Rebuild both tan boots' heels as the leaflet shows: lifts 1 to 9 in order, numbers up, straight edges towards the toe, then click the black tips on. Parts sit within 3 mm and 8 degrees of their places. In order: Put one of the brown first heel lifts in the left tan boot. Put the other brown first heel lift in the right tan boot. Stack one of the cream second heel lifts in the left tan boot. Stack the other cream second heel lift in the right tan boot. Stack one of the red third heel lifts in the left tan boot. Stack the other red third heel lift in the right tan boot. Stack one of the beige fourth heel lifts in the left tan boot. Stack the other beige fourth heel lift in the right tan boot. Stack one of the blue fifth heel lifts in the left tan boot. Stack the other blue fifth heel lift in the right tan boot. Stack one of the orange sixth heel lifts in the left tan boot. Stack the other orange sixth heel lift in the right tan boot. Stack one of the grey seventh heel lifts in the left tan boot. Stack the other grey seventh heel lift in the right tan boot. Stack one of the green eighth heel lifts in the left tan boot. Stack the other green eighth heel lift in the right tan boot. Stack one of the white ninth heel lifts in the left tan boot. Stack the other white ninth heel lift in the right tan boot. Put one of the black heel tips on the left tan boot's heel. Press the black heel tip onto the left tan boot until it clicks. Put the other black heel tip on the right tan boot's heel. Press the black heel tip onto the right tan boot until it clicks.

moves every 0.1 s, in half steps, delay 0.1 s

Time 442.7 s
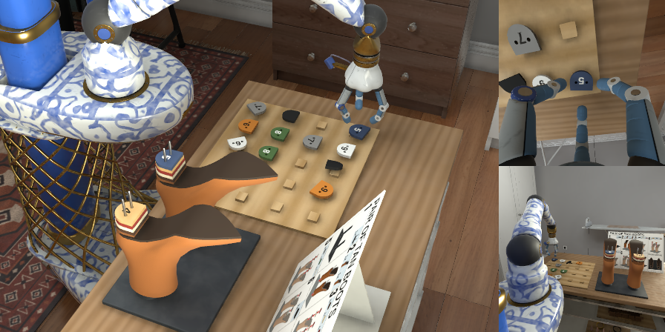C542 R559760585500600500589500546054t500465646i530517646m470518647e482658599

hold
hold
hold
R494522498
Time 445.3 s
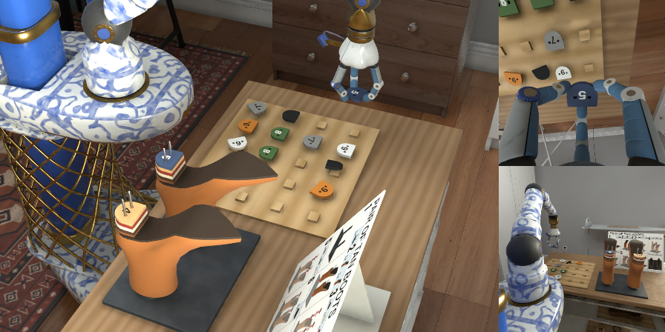C542 R553737579500600500588500548040t500472646i525514646m476514646e472644597

R431406438500496500500
R423418431499496502500
R420428425499496502500
R416438420499496502500
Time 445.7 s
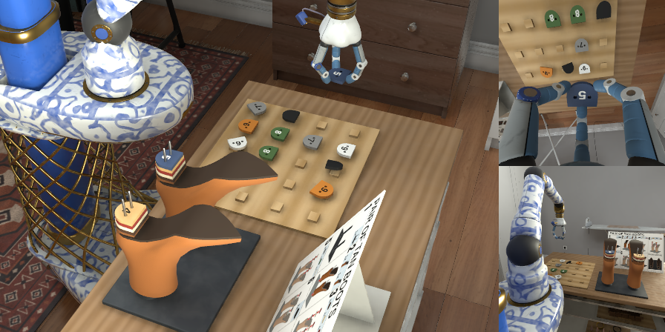C542 R539716566501600500587499550040t500472646i525514646m476514646e457631593

R411446416499496502500e482492473
R407456414499496502500e488496475
R407464414499496502500i481491491m519489491
R406470412499496502500
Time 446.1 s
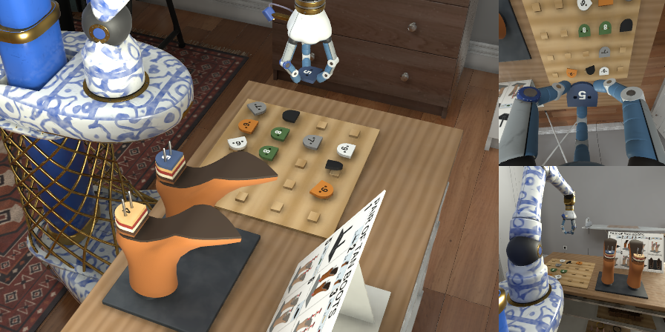C542 R521704548501600500585499553040t500472646i525514646m476514646e444624589

R405476409499496502500
R405482409499496502500
R404488411499496502500
R403492409497496501500
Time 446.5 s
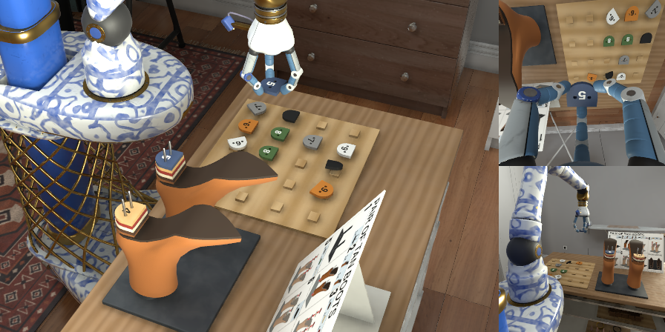C542 R499698527500600501583499556040t500472646i524514646m476514646e434620584

R403496409498496499500
R405500409
R405504409499496502500
R406508412
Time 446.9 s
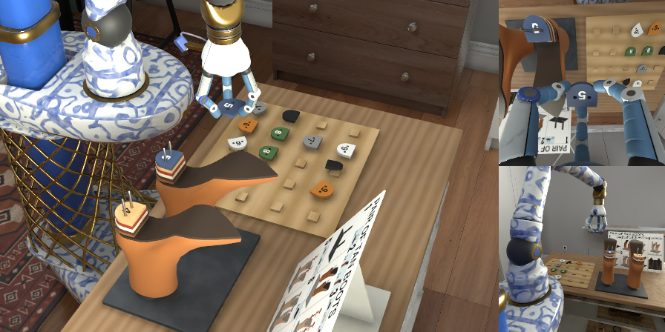C542 R481697509501600501582499558040t500472646i524514646m476514646e431620579

R403512409
R404516411498498499500
R406522412
R410526413497498501500
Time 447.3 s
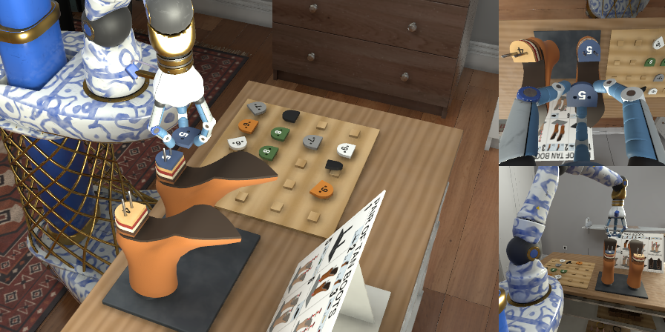C542 R461699490501600501580499560040t500472646i524514646m476514646e430623569

R415530417
R428530432
R443526450
R463520468
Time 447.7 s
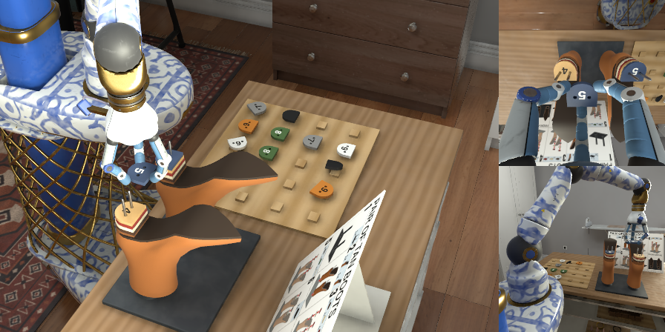C542 R442706472500600501580499560040t500472646i524514646m476514646e428631553

R477514481
R488508492
R493506495
R496504499
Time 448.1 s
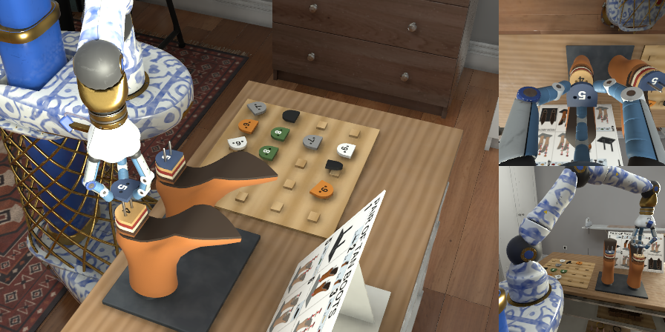C542 R438708468500600500580500560040t500472646i524514646m476514646e428633551

hold
hold
Ri482491492m520490491
hold
hold
R497502503
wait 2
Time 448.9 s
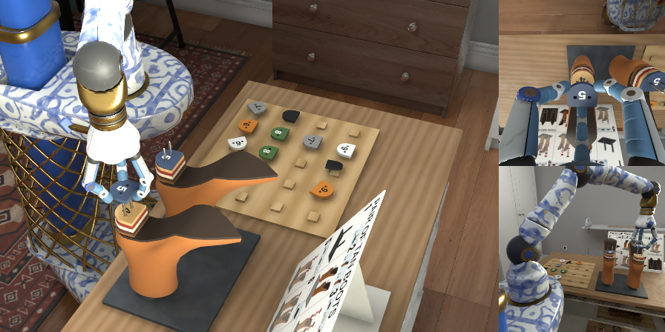C542 R438709467500600500580500560040t500473646i524514646m476514646e428633551

hold
R497506501
R497510501
R498510499501500498500e525522483
R498510499
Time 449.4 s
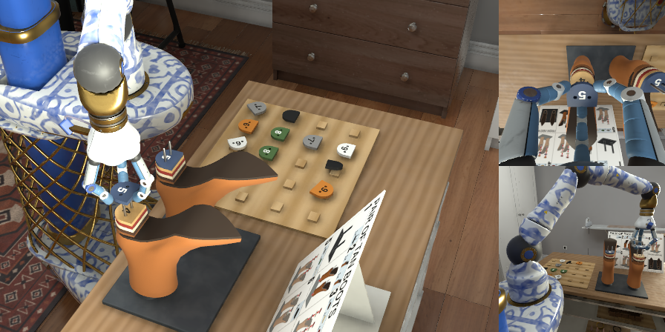C542 R438710467501600500580499560040t500473646i524514646m476514646e428633550

R497510501
R497508503
R497506501
hold
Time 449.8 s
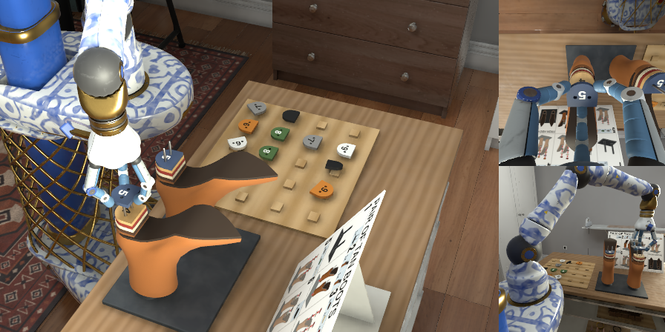C542 R438711467501600500580499560040t500473646i524514646m476514646e429633550

hold
hold
R495516502
R497532501
R497540501
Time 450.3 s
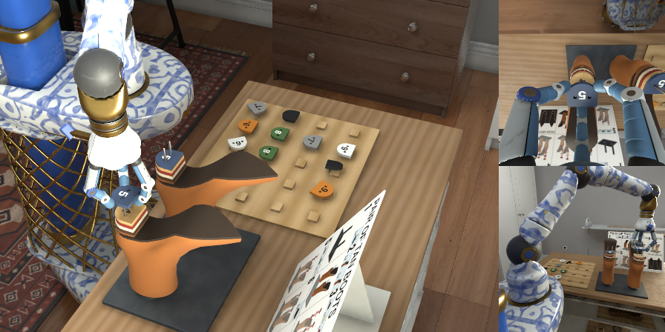C542 R438713467501600500580499560040t500473646i524514646m476514646e429634549

R497536501
R495526502
R496516501
R497508501
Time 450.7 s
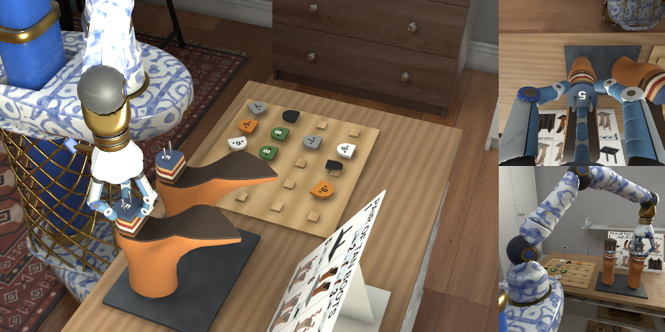C542 R438719467501600500580499560040t500473646i525514646m476514646e429635549

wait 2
Rt500510497i486493495m515492494
R497502501t500503499i495498498m505497498
Rt500499500i501500500m499500500
Rt500499500i501501500m499501500
Rt500499500i501501500m499501500
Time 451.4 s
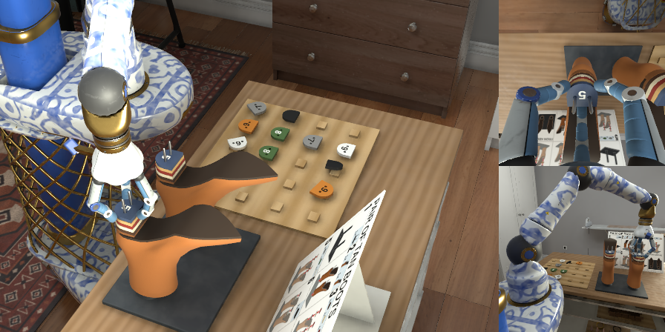C542 R438720467501600500580499560043t500471646i526515646m475515647e429635548

R496498501t500498500i501501500m499501500
R496480501t500497500i502502500m498501500
R497454503500498500500i502501500
R504424508t500498500m497502500
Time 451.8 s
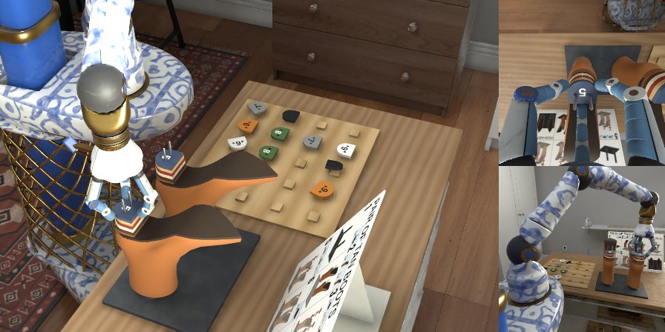C542 R438717467501600500580499560048t500468646i528516646m473516647e429635549

R516408516500496500500
R541410534500492500500t500499500i501501500m498501500
R569422552500488500500t500499500
R589446565500484500500
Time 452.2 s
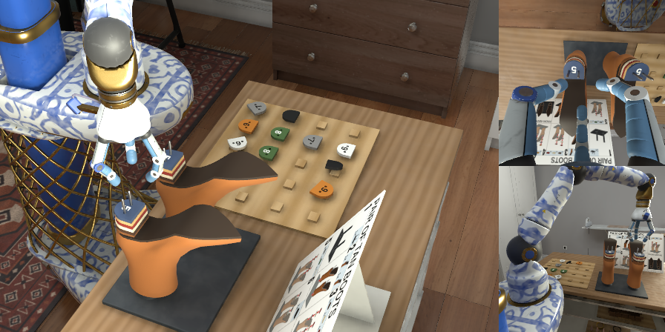C542 R445698472501600499577500564052t500467646i529517646m470517647e428630554

R600470571502480501500
R605488575502476501500
R605502575503476499500
R605514575501476498500e556514515
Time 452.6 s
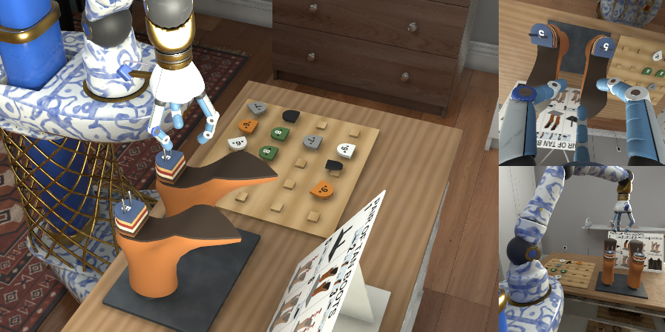C542 R467692487500600500566500575053t500466646i530517646m470517647e432626565

R604524572500476500500
R602534572500476500500
R598542570501476498500
R598550570501476498500
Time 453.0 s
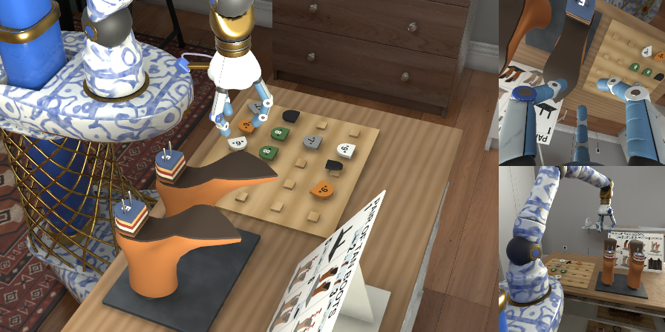C542 R490698502500600500552500586053t500466646i530517646m470517647e438625571

R594558569500476500500
R592568564500476500500
R587576560501476498500
R580584556501476498500
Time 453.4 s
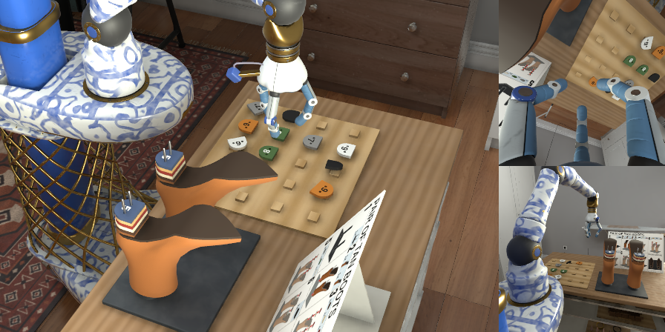C542 R513713517499600500533500594053t500466646i530517646m470517647e449630574

R573592553499478497500
R564602546499482497500
R556610541501486498500
R543616530501490498500
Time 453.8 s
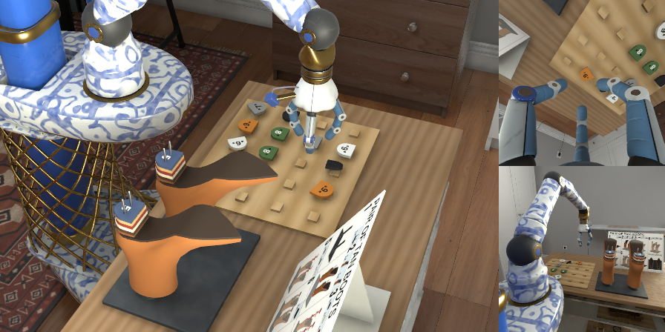C542 R527731527499600500521500598053t500466646i530517646m470517647e458636573

R530614523499494497500e575586486
R516600514
R508582507
R501554503
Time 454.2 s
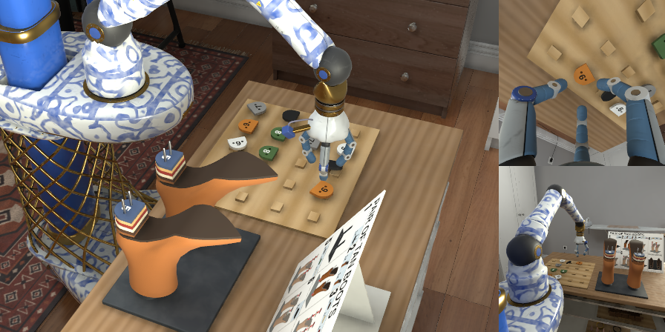C542 R533754531500600500517500599053t500466646i530517646m470517647e468647572

R497532501
R496518501
R496510499
R496504501500500500500
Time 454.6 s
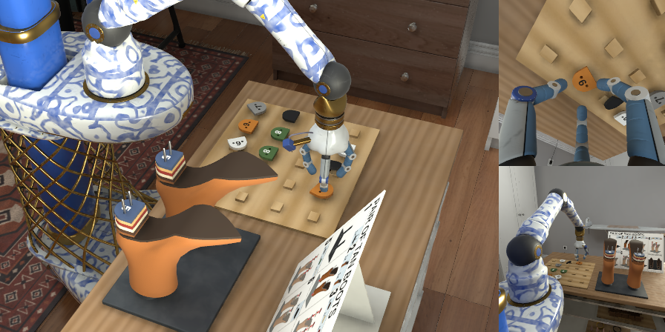C542 R534761531500600500517500599053t500466646i530517646m470517647e471651571

hold
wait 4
R496498501
hold
hold
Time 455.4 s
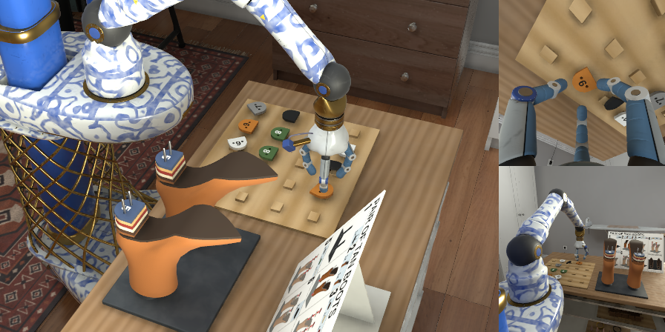C542 R534761531500600500517500599053t500466646i530517646m470517647e471651571

hold
R496522501
R496542501
R496546501
R497536503
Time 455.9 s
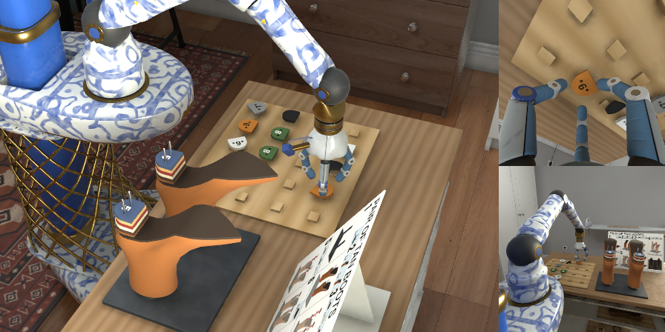C542 R533765531500600500517500599053t500466646i530517646m470517647e472653570

R497522503
R497508501
hold
hold
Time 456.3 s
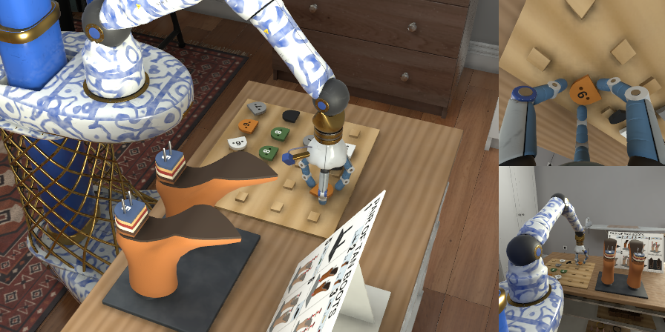C542 R533770531500600500517500599053t500466646i530517646m470517647e474656569

R496502501t500504500i496498500m505497499
Rm505497499
R497502501t500504500i496498500m504497500
R497502501t500504500i496497500m503498500
Rt500504500i499499500m504498500
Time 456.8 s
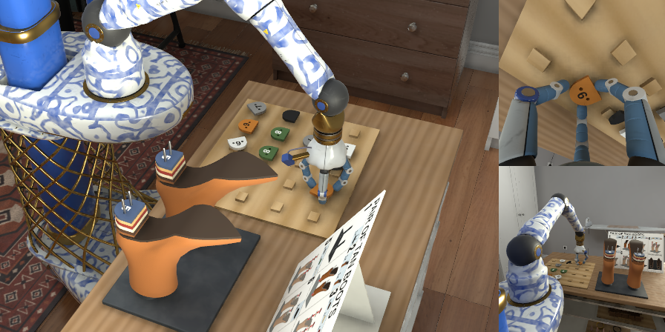C542 R533770531500600500517500599044t500470646i526516646m474515646e474656569

R496498501t500504500i501500500m500501500
R496482501500508500500t500504499i493496498m507496498
R495458502500518500500t500509496i484491494m514492494
R493430502500536500500t500513494i479488490m520488490
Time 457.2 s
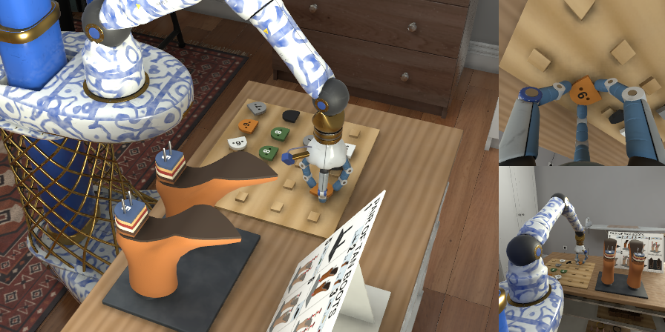C542 R533769531500600500519500598041t500473646i526515647m475515647e473655569

R488408498500556500500i480489491m519490491
R480392495500576500500
R471384492500590500500e495480526
R459384490502596501500e493482525
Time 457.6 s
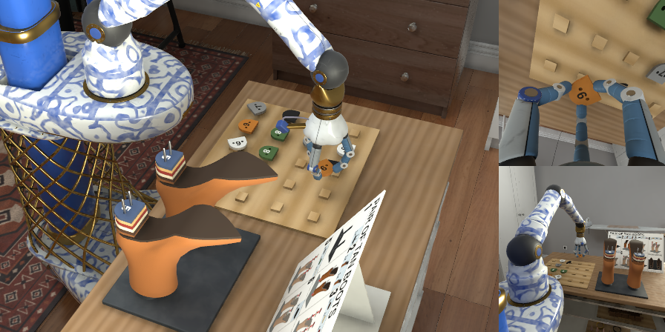C542 R531750530500600500556500583039t500474646i524514646m476513646e468646574

R450388485502600501500
R437396480502604501500
R428404477500604500500
R417410471500604500500
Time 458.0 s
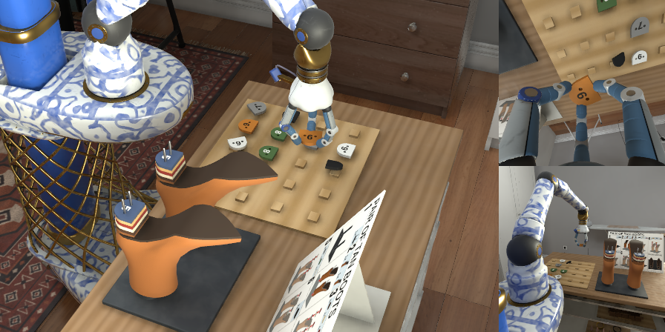C542 R522727527500600500597500525039t500474646i524514646m476513646e459635581

R408420468502604501500
R398434464502602501500
R392444462501604503500e494496498
R389456461501600503500e501500496
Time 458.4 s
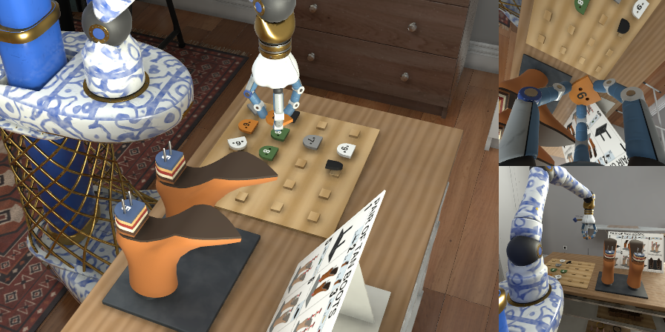C542 R501708519501600500582499443039t500474646i524514646m476513646e445625586

R386468458499596502500e501502492
R381480458499584502500e503504486
R379492458499568502500e507508481
R387506460499546502500
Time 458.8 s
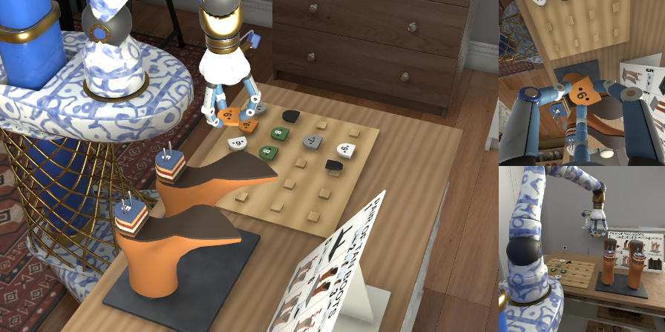C542 R480702512501600500535500406038t500474646i524514646m476513646e439622586

R396516466499528502500
R416522473500512500500
R440524479
R462520489499500502500i481490491m519492492
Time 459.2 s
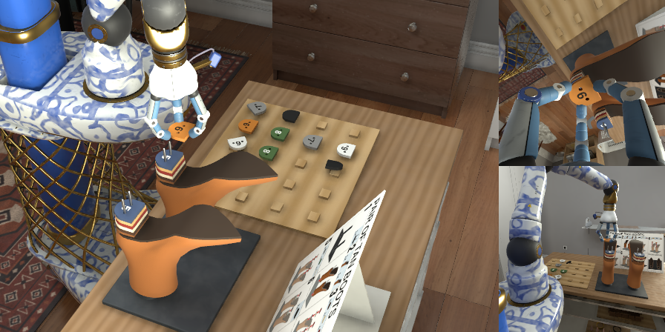C542 R458704504501600500512500401038t500474646i524514646m476513646e434621583

R479514495
R485510499
R492508499
hold
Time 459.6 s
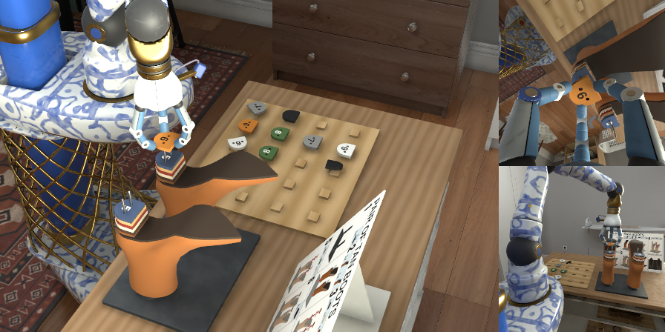C542 R453708502500600500511500401038t500474645i525514646m476514646e434621581

R497500501
hold
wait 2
R499502504498500499500
R499506504
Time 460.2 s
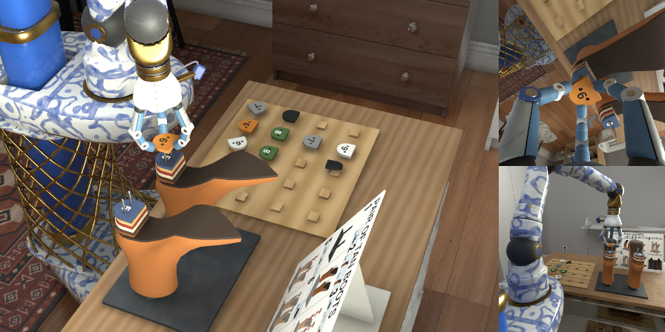C542 R453708502500600500512500401038t500474645i525514646m476514646e434621582

R497508503
R497508501
R497506501
hold
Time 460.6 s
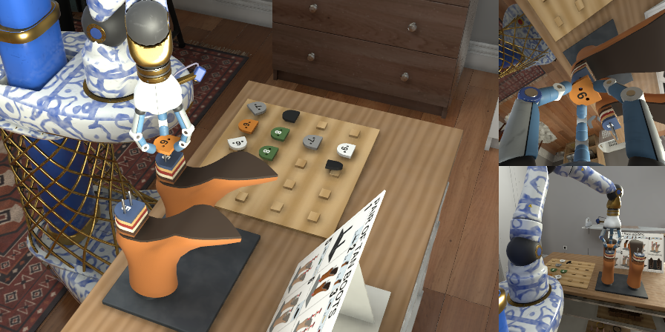C542 R453710502501600499512499401038t500474645i525514646m476514646e435621581

hold
hold
R497524503
R497544503
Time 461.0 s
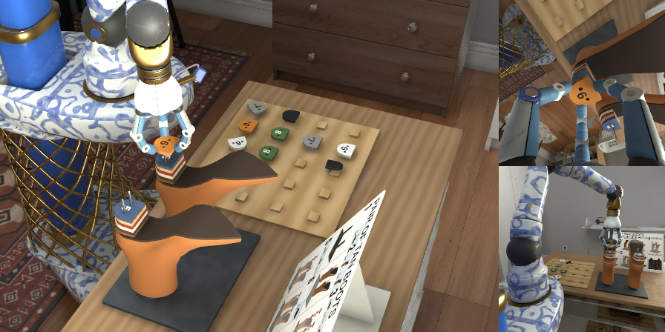C542 R453711502501600499512499401038t500474645i525514646m476514646e435621581

R497540501
R496520501
R497506501
R497502501
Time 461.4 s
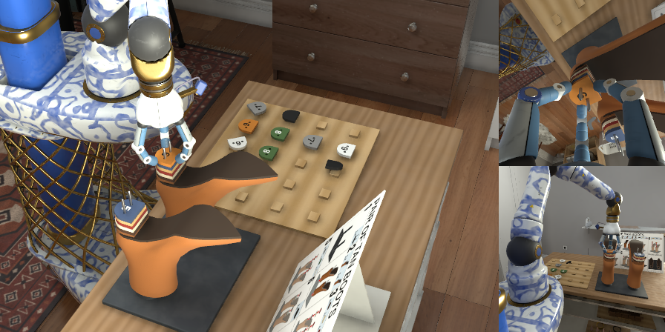C542 R453717502500600500512499401038t500474645i525514646m476514646e437623580

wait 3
R497502501i480491491
hold
Rt500507497i487494495m512495496
R497500501t500501500i498499500m502499500
Rt500499500i501500500m499500500
Rt500499500i501500500m499501500
Rt500498500i501501500m499501500
Rt500498500i502501500m498501500
R497492501t500497500i503502500m497502500
R496470501t500497500
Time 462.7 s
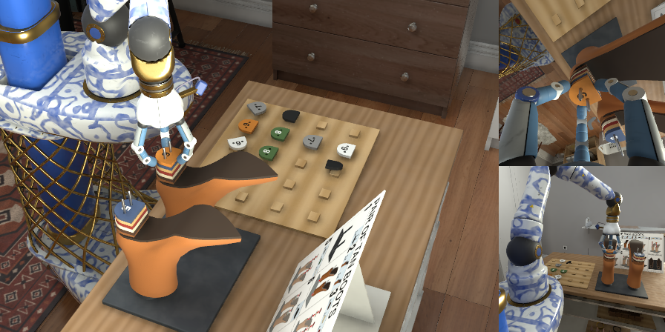C542 R453717502500600500512499401046t500470646i528516647m473515646e437622580

R501448504t500497500
R510428514t500497501m499501500
R526426528m499501500
R552448552e517500525
